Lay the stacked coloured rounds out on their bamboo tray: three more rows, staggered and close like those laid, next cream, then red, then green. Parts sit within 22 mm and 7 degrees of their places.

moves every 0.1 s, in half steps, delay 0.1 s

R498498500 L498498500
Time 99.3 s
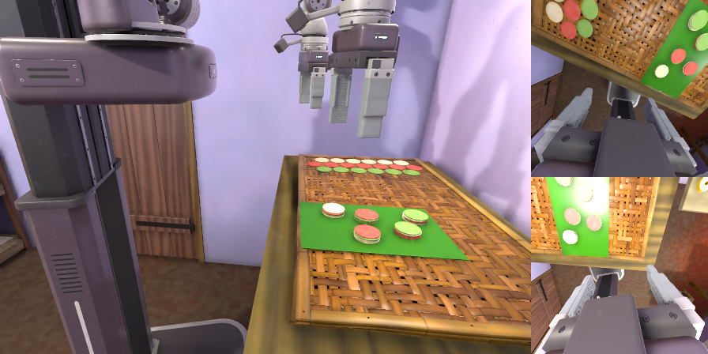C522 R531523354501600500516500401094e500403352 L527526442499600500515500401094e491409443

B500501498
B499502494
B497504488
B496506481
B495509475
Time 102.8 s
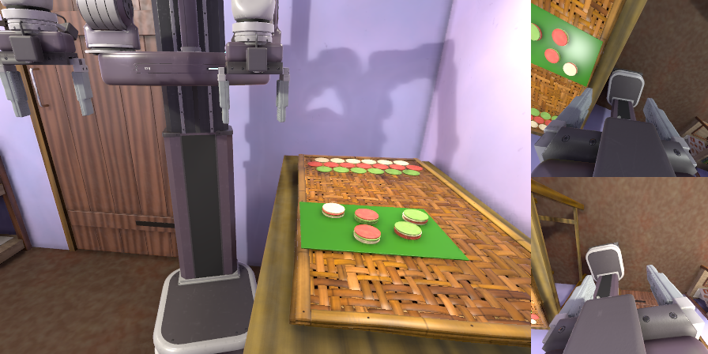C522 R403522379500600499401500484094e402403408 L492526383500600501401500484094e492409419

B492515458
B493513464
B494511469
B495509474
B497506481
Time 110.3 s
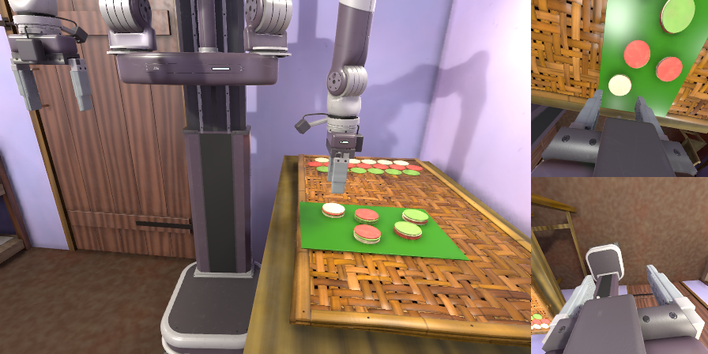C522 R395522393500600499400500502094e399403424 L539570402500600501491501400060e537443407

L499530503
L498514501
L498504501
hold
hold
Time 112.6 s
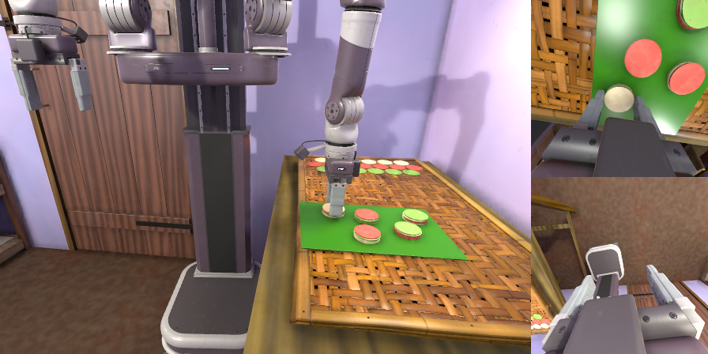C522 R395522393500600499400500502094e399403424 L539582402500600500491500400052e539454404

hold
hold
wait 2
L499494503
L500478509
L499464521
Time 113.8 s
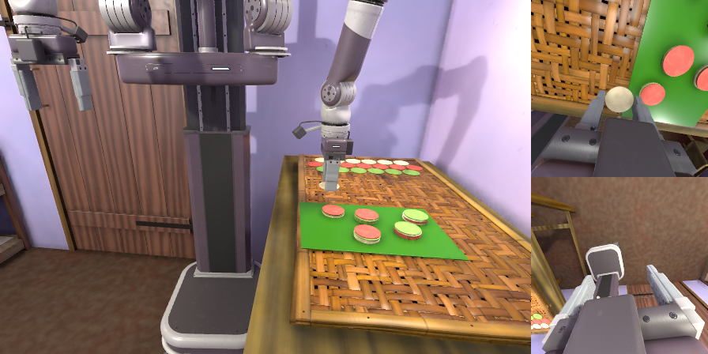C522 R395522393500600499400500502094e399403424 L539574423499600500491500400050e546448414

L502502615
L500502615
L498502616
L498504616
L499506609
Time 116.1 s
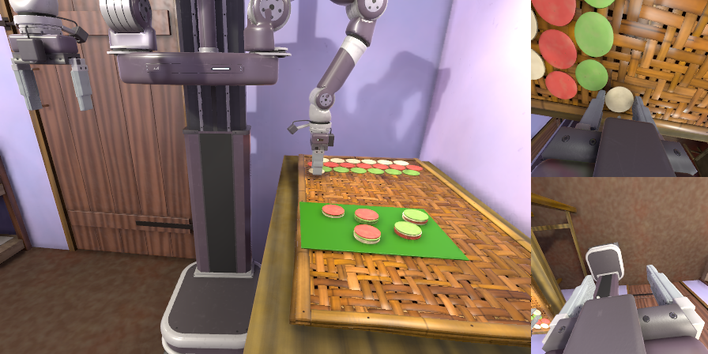C522 R395522393500600499400500502094e399403424 L540583471500600500491500400050e566461475

L498504501
hold
L498498501500500500505
hold
L499496498
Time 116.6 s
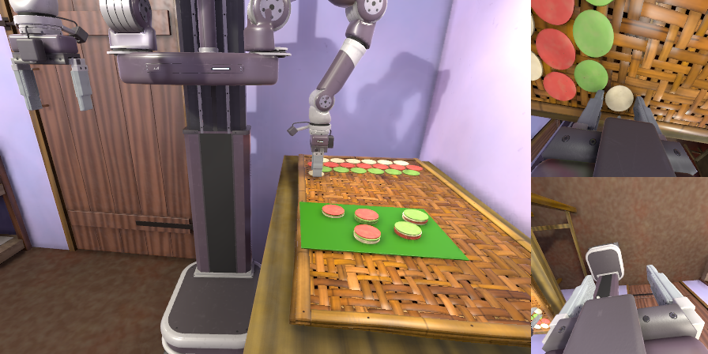C522 R395522393500600499400500502094e399403424 L540584471500600500491500400055e566463475

L500482496
L504466485
L515464457
L527470427500500500504
L533482408
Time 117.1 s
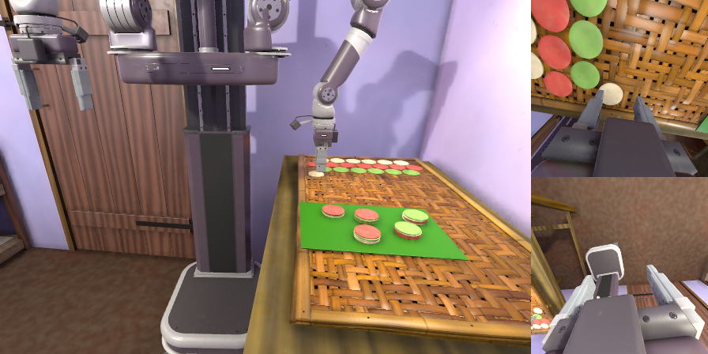C522 R395522394500600499400500502094e399403424 L543578464500600500491500400055e567456467

L534494401
L536498400
L535496403
L535496403
L537498402
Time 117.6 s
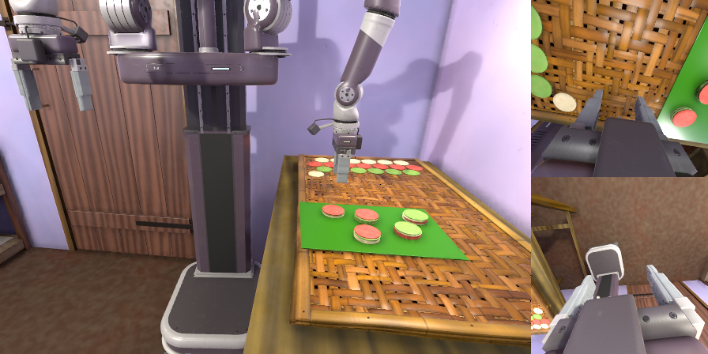C522 R395522393500600499400500502094e399403424 L552576437500600501491501400059e561450435

L537498402
L538496404
L538496404498500501500
L538496404
L539496401
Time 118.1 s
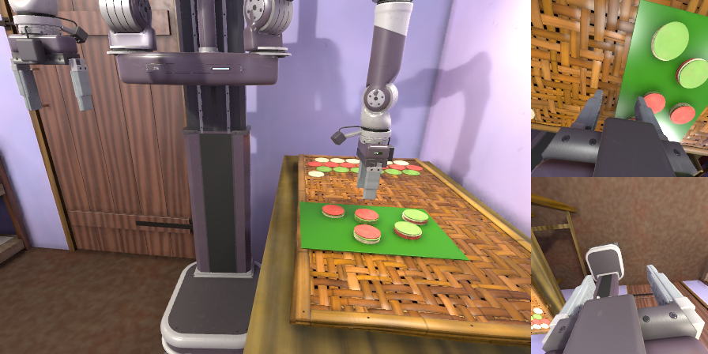C522 R395522393500600499400500502094e399403424 L562576411499600501491501400059e555449419

L535496403
L534498406
L533502413
L523506433
L514510460
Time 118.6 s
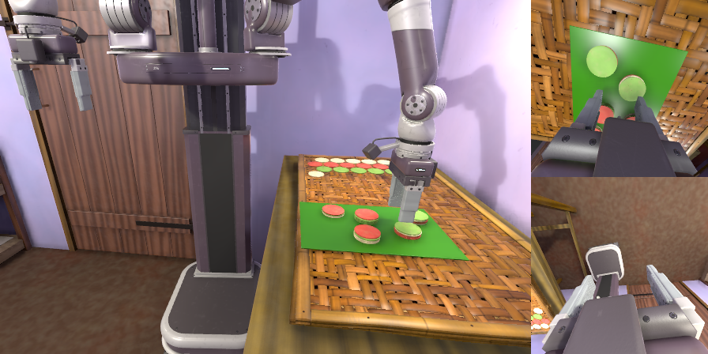C522 R395522393500600499400500502094e399403424 L572576385499600501491501400059e551456409

L507512481
L501510497
hold
hold
hold
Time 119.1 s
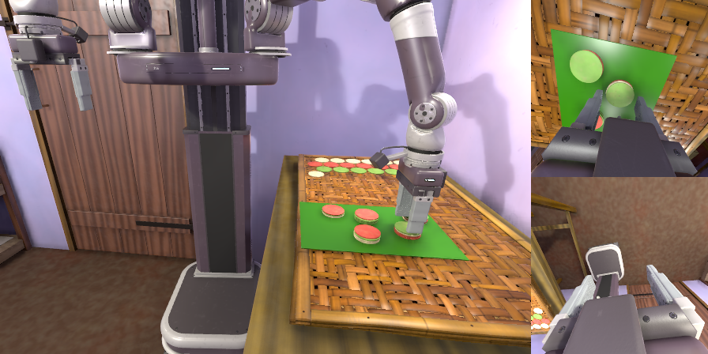C522 R395522393500600499400500502094e399403424 L574579381500600501491501400059e551461407

hold
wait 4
L500508500
L504518498
L504514498
hold
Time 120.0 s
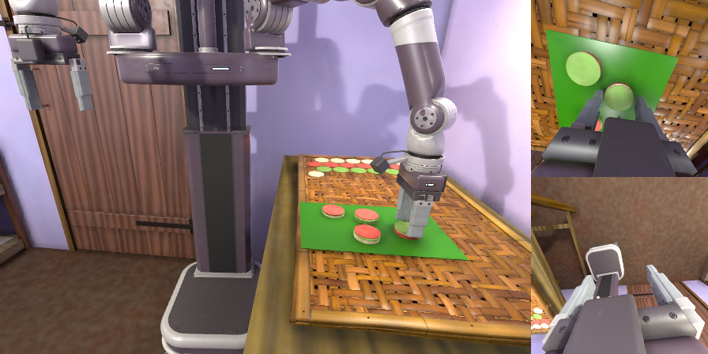C522 R395522393500600499400500502094e399403424 L574582381499600501491501400059e551464407

hold
L497498504500500500495
hold
L498498501
hold
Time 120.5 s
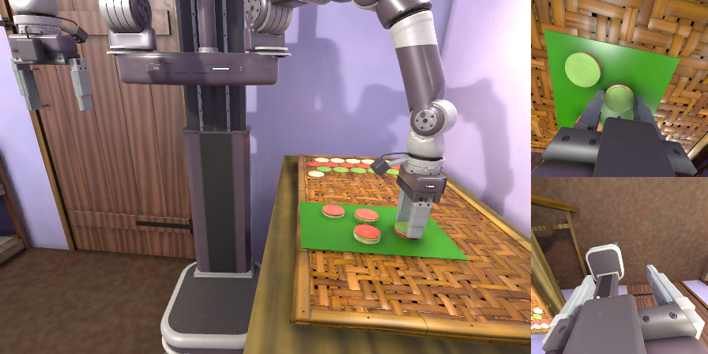C522 R395522393500600499400500502094e399403424 L574582381499600501491501400054e551465407

hold
L499498503500500500496
hold
hold
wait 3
L496494502
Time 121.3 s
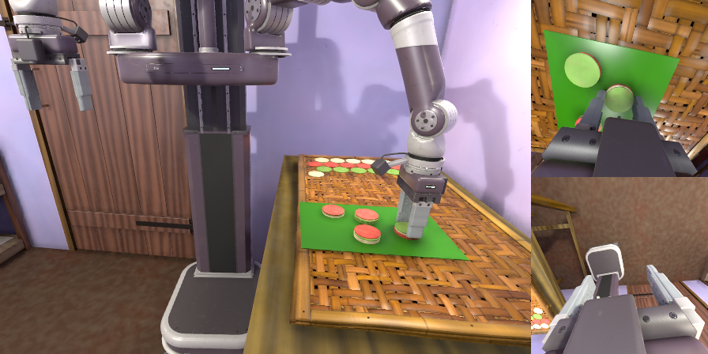C522 R395522393500600499400500502094e399403424 L575582381499600501491501400050e551465407

L495478507
L490464516
L473464546
L455474577
L448488590
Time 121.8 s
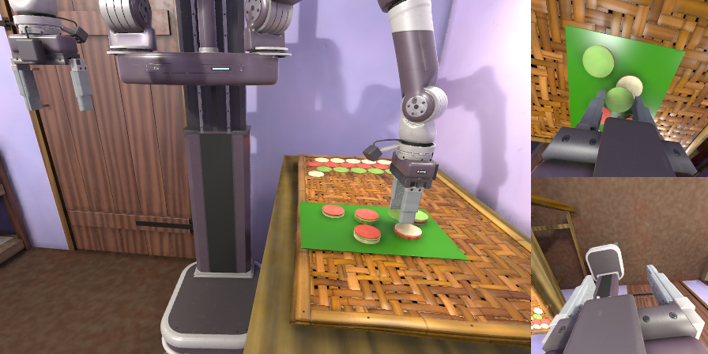C522 R395522393500600499400500502094e399403424 L570576388500600501491501400050e551457409

L446498595500500500500
L444502596
L444504596
L444504596
L444502596
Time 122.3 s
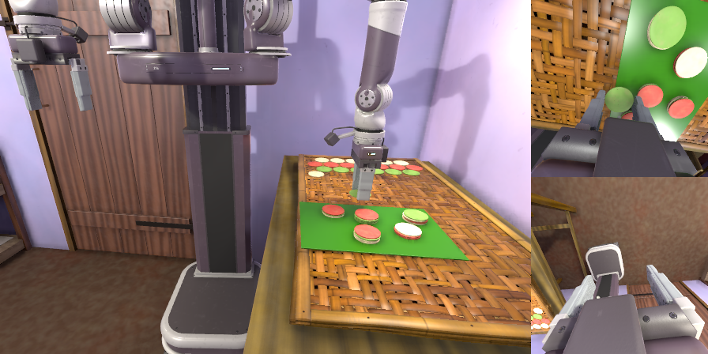C522 R395522393500600499400500502094e399403424 L556576414500600500491500400050e552449416

L444502596
L444504596
L447512592
L450520586
L464528559
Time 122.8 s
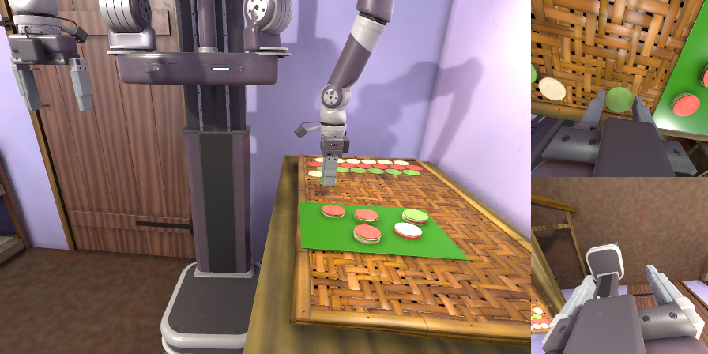C522 R395522393500600499400500502094e399403424 L541579439499600500491500400050e557453428

L482532531
L493524512
L497514504
hold
L498500501
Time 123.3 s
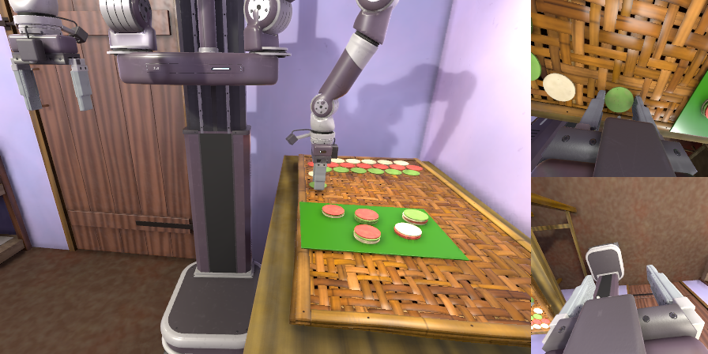C522 R395522393500600499400500502094e399403424 L537585445499600500491500400050e560462435

hold
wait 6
L501500502
L501502502500500500505
L499502503
hold
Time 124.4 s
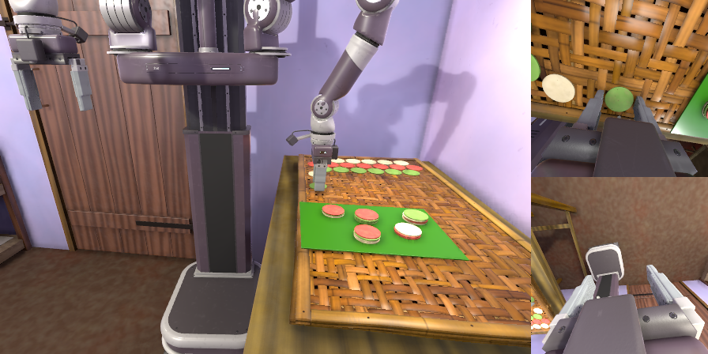C522 R395522393500600499400500502094e399403424 L538586445499600500491500400055e560463435

hold
L500494500
L503480496
L507466488
L521464461
L539470433500500500504
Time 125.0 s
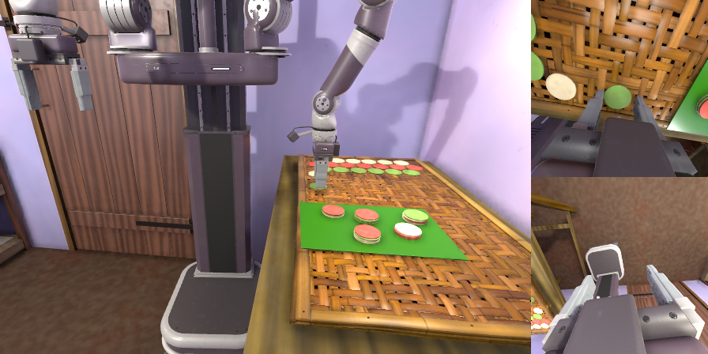C522 R395522393500600499400500502094e399403424 L538582444499600500491500400055e560459434

L548482415
L551492409
L552496410
L553496412
L553496412
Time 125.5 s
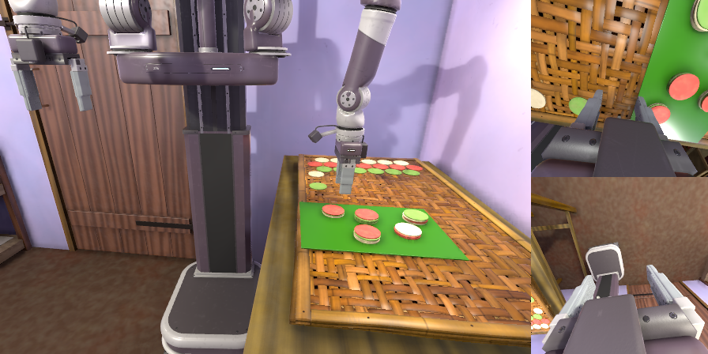C522 R395522393500600499400500502094e399403424 L551578422499600501491501400059e553450420

L553496412
L552496410
L551496409
L550496411
L548498419
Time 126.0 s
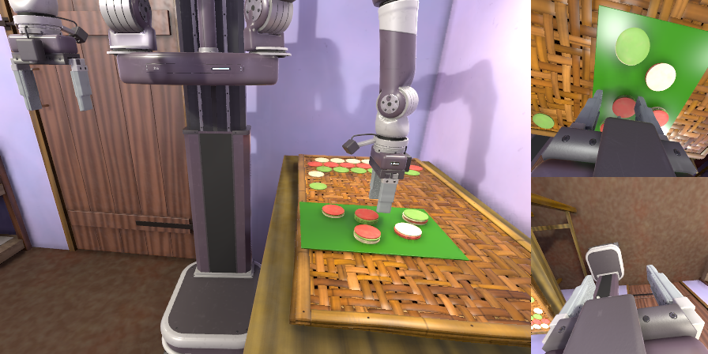C522 R395522393500600499400500502094e399403424 L566577396499600501491501400059e551454412

L536506441
L522512463
L509510482
L502508495
hold
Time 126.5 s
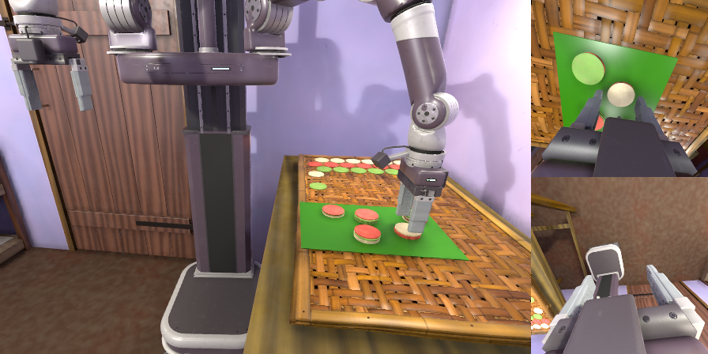C522 R395522393500600499400500502094e399403424 L575579382499600501491501400059e551462408

hold
hold
L499508498
L499516498
L497512499
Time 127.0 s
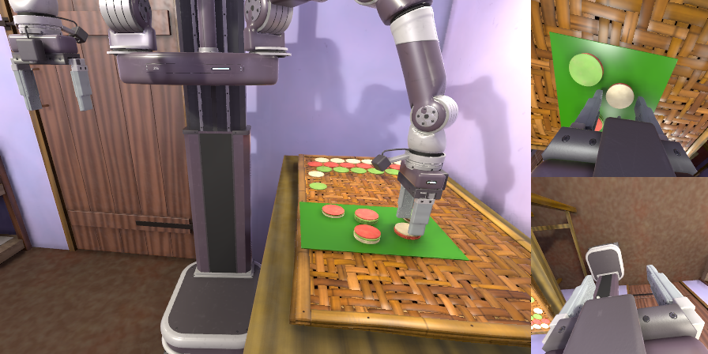C522 R395522393500600499400500502094e399403424 L575581381499600501491501400059e551464408

L498504501
hold
hold
L498498501500500500495
hold
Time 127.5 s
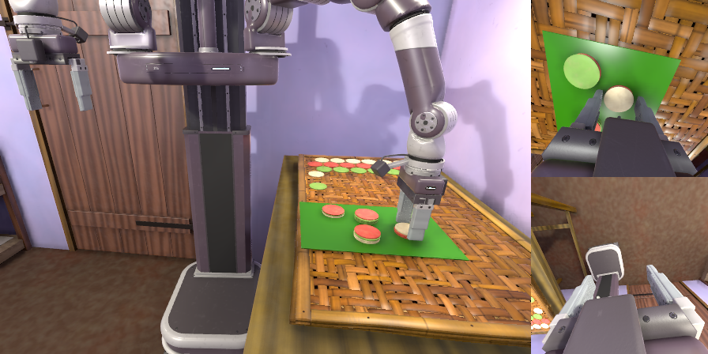C522 R395522393500600499400500502094e399403424 L575583381499600501491501400059e551466407

hold
L499498503500500500496
hold
hold
hold
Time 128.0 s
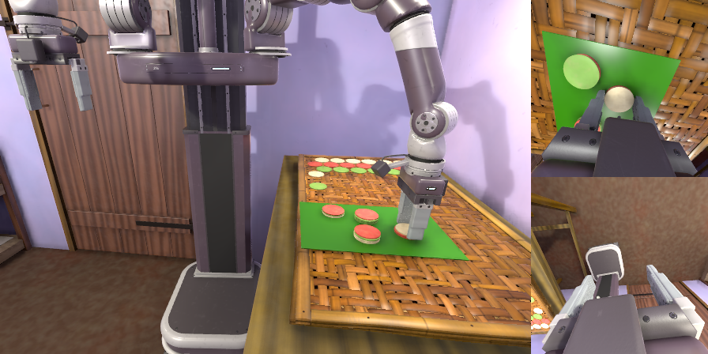C522 R395522393500600499400500502094e399403424 L575583381499600501491501400051e551466407

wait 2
L497494504
L496480506
L494466516
L489464545
L481470576
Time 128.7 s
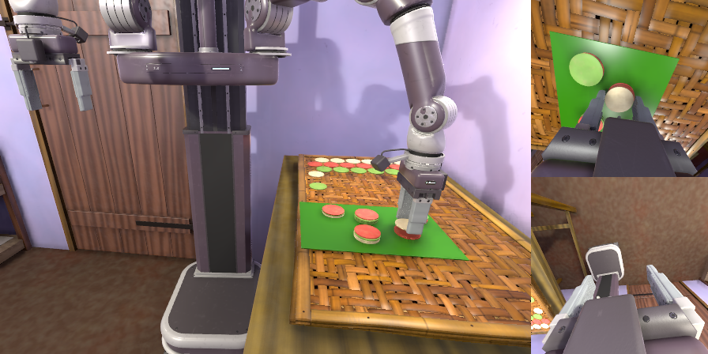C522 R395522393500600499400500502094e399403424 L574580382499600501491501400050e551462408

L478484593
L477494600500500500500
L476500603
L476500603
L476500603
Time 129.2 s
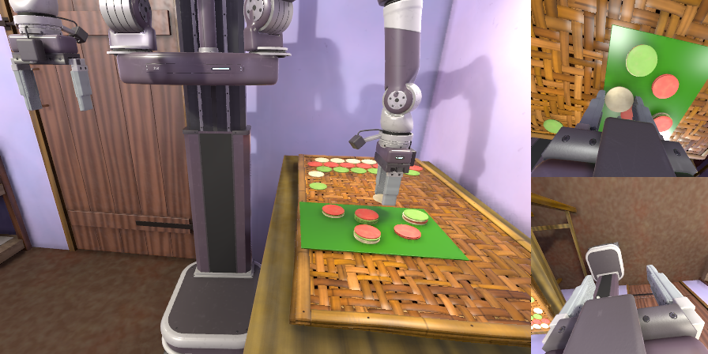C522 R395522393500600499400500502094e399403424 L569576407500600500491500400050e555451418

Re500498500 L477500600e516494561
L475500601e517498567
Re501498497 L476500603e523500571
L478502602
L476502603
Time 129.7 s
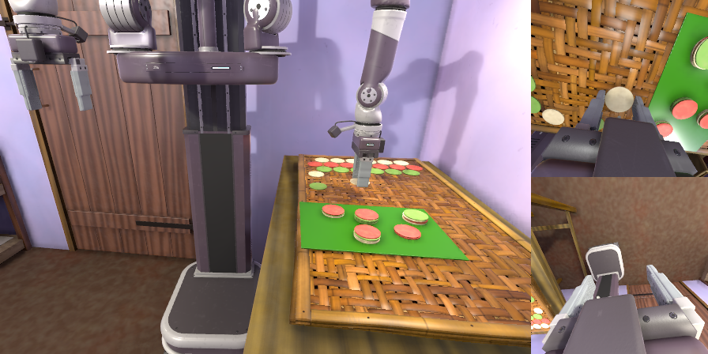C522 R395522393500600499400500502094e399403424 L563576434499600500491500400050e561449436

L476500603
L476502603
L478512597
L480520587
L486528558
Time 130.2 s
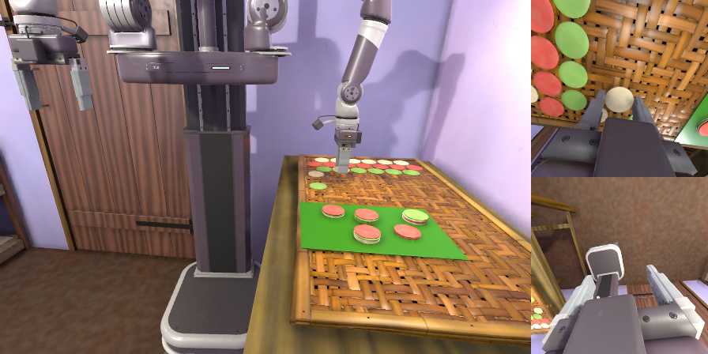C522 R395522393500600499400500502094e399403424 L557578461499600499491499400050e566451462

L493530528
L498522510
L499512503501500497500
L500506500
hold
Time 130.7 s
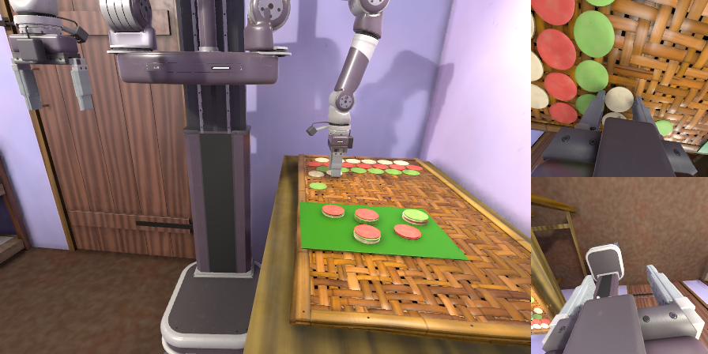C522 R395522393500600499400500502094e399403424 L555584470500600499491499400050e566458471

L498498501
hold
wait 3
L499498498
hold
hold
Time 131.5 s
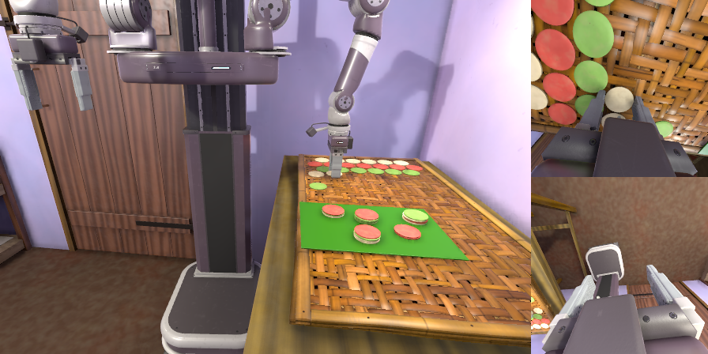C522 R395522393500600499400500502094e399403424 L555585469500600500491500400050e567459471

hold
L498500501500500500505
hold
hold
hold
L500488496
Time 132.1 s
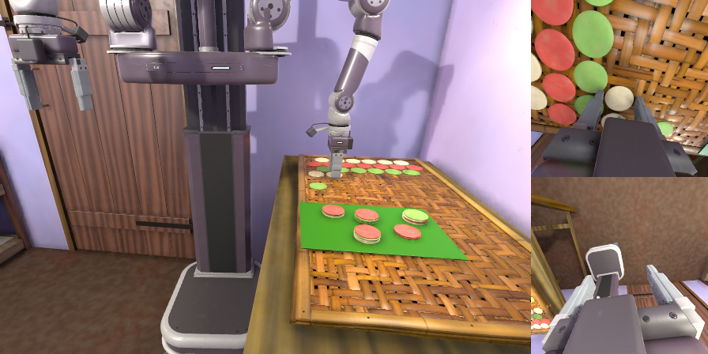C522 R395522393500600499400500502094e399403424 L555585469500600500491500400055e567459471

L502468490
L511460468
L526466434
L538478408501500502504
L543490400
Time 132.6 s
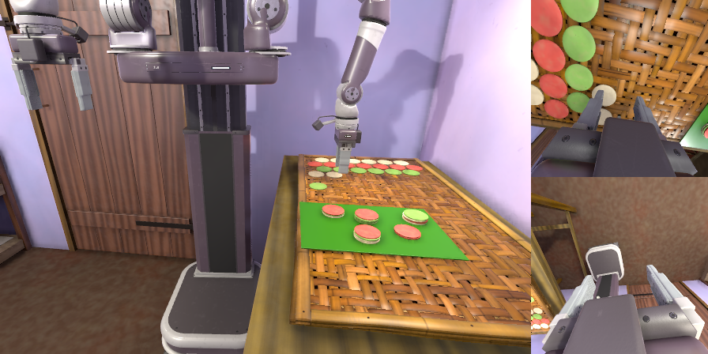C522 R395522393500600499400500502094e399403424 L559577459500600500491500400057e566451461

L544496397
L544498397
L544498399
L543496400
L544496399
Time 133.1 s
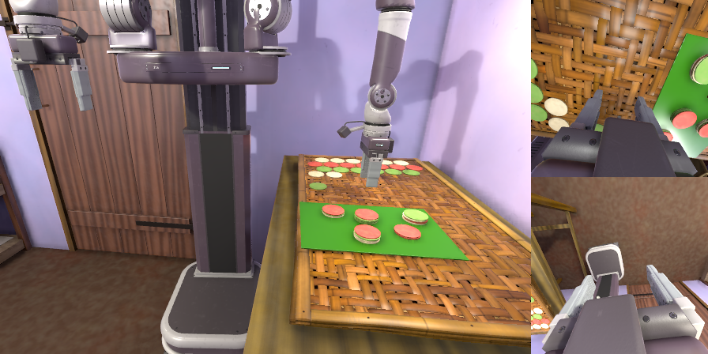C522 R395522393500600499400500502094e399403424 L571577431499600500491500400059e563450437

L545496396
L543496395
L542498398
L536504414
L527510436
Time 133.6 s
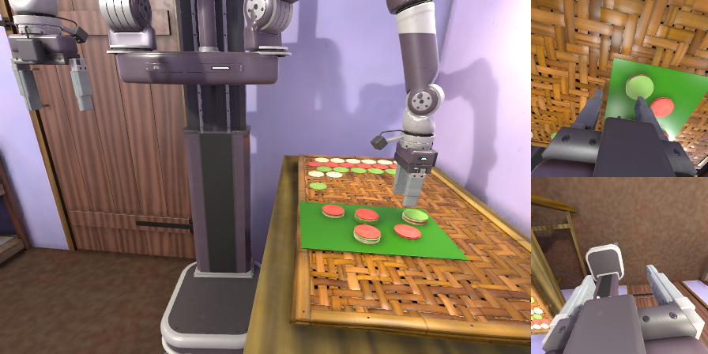C522 R395522393500600499400500502094e399403424 L583577403499600502491501400059e560455421

L516512464
L506510486
L501506497
hold
hold
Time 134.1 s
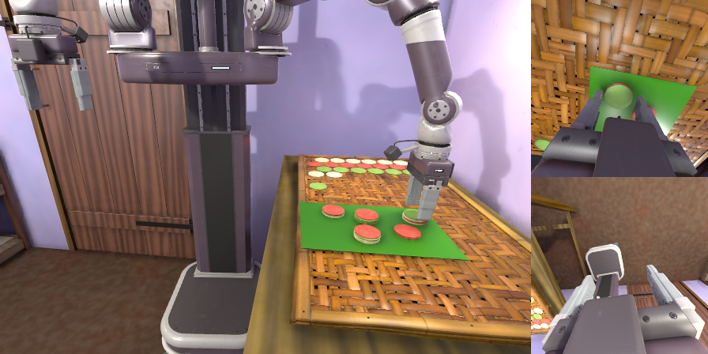C522 R395522393500600499400500502094e399403424 L586580395499600501491501400059e559462417

hold
hold
hold
L497498504
hold
hold
L499496503
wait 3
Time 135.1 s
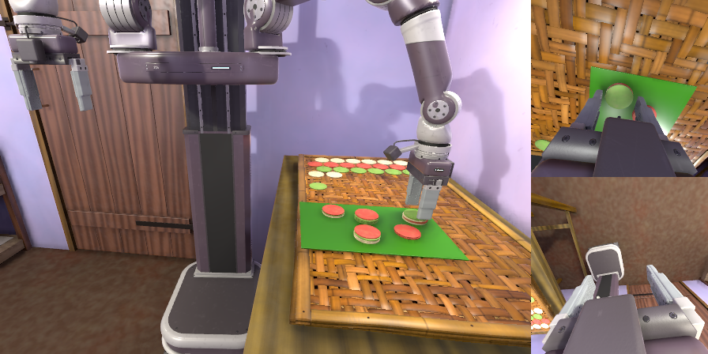C522 R395522393500600499400500502094e399403424 L586580396499600501491501400059e559462417

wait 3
L496506502
L496514500
L497512499
L498504501
hold
